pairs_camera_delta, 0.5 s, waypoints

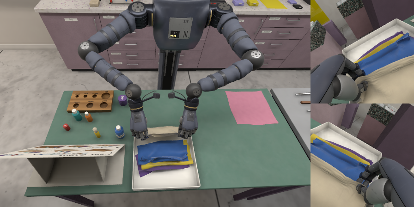R -45 148 817, 17 63 76, 5 76 -64, 0, tips 17 47 121, 22 61 125, 5 60 124, -12 52 120, -28 57 109. L 123 145 824, -21 64 74, -5 -77 64, 0, tips 17 -47 121, 21 -60 126, 4 -56 124, -12 -51 121, -28 -55 109. Base. Camera 826, 3 -59 -80

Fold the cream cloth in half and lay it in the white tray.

R: position x=+2 y=+37 z=-13 rotation rx=-0.2 ry=+0.0 rz=+0.0 thumb thumb_x=+3 thumb_y=+26 thumb_z=-15 index index_x=-2 index_y=-21 index_z=-9 middle middle_x=+0 middle_y=-8 middle_z=-4 ring ring_x=+0 ring_y=+0 ring_z=+0 little little_x=+0 little_y=+0 little_z=+0 | L: position x=+2 y=+37 z=-12 rotation rx=-0.2 ry=+0.0 rz=+0.0 thumb thumb_x=+0 thumb_y=-9 thumb_z=-4 index index_x=-1 index_y=+12 index_z=-4 middle middle_x=+0 middle_y=+3 middle_z=-2 ring ring_x=+0 ring_y=+0 ring_z=+0 little little_x=+0 little_y=+0 little_z=+0 | base forward=+0 left=+0 turn_left=+0.0
